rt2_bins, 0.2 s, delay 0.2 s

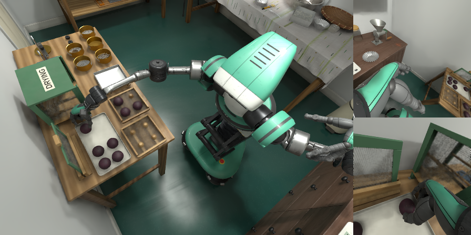R 814 -357 50, 22 22 -95, 70 -71 0, 38, tips 15 10 124, 15 83 125, 6 44 74, -10 40 66, -22 39 59. L 244 286 432, 46 -63 -63, -65 -72 24, 96, tips 15 12 123, 21 -106 124, 4 -106 125, -13 -107 122, -28 -104 102. Base. Camera 726 227 891, -34 -38 -86, -82 57 8

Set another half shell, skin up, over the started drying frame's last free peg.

0 128 128 118 128 128 128 150 128 128 128 128 128 128 128 128 128 128 128 128 128 128 128 128 128 128 128 128 128 0 128 128 128 128 128 128 128 128 128 128 128 128 128 128 128 128 128 128
